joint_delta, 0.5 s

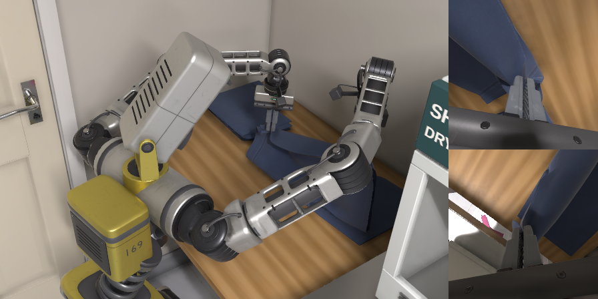R joints 126 33 -112 61 -59 110 -102, 496 -260 1091, -13 1 -99, 77 63 -9, 4. L joints 111 8 -106 54 -65 94 -98, 540 59 982, -4 2 -100, -61 79 4, 4. Torso joints 320. Base. Camera -517 -805 1900, 57 57 -60, 71 -70 1

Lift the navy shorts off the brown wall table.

R512505489514543527638496 L509505493516522512647496 B500500500
